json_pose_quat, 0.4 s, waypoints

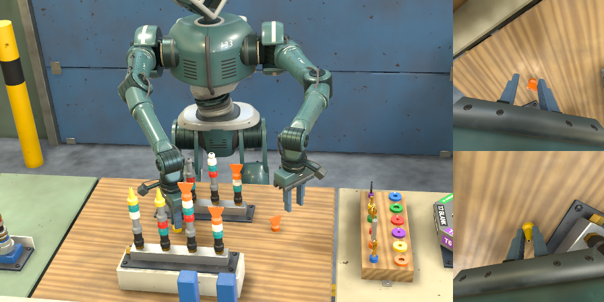R 609 -76 30, 0 -1 -100, -86 -51 1, 16. L 628 266 105, 0 -1 -100, 67 -74 1, 36. Base. Camera 2140 229 1179, -86 -8 -51, -6 100 -6
{"right": {"position": [0.609, -0.076, 0.030], "rotation": [0.005, 0.869, -0.495, 0.000], "gripper": 0.016}, "left": {"position": [0.628, 0.266, 0.105], "rotation": [0.003, 0.933, 0.360, 0.001], "gripper": 0.036}, "base": [0.000, 0.000, 0.000]}

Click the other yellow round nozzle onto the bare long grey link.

{"right": {"position": [0.609, -0.076, 0.044], "gripper": 0.013}, "left": {"rotation": [0.004, 0.933, 0.361, 0.000]}}
